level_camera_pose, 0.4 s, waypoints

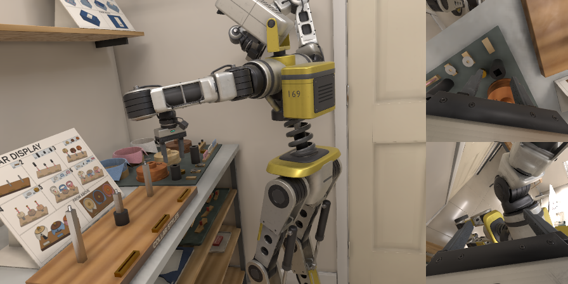R 247 74 1397, 68 64 -35, 34 -70 -62, 110. L -193 370 1225, 0 100 0, -83 0 -56, 60. Base. Camera 467, -3 26 97, 99 11 0
R562519599568564465534430438110 L452592556500600500417500444060 B500500500

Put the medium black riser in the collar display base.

L452601556500600500417500444060
